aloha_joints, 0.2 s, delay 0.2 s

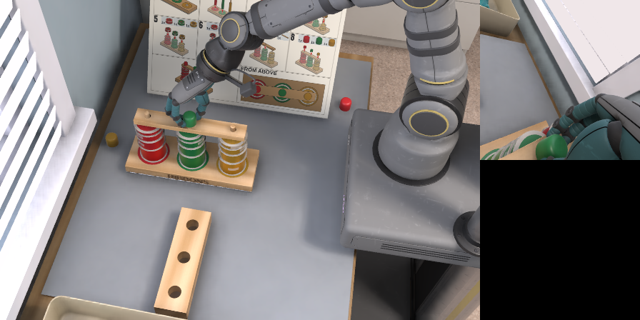R joints 11 12 6 119 45 24 -69, 493 23 933, 0 -1 -100, 90 43 -1, 17, tips 12 24 104, 20 54 105, 5 54 105. Torso joints 526. Base. Camera 296 720 1848, 8 -56 -83, -99 -16 2
[0.194, 0.204, 0.104, 2.072, 0.789, 0.413, -1.201, 0.22, 0.012, 0.024, 0.104, 0.020, 0.054, 0.105, 0.005, 0.054, 0.105, 0.526, 0.000, 0.000, 0.000]

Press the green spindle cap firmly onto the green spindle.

[0.207, 0.227, 0.118, 2.076, 0.824, 0.393, -1.244, 0.02, 0.015, 0.052, 0.093, 0.018, 0.040, 0.100, 0.004, 0.041, 0.100, 0.526, 0.000, 0.000, 0.000]
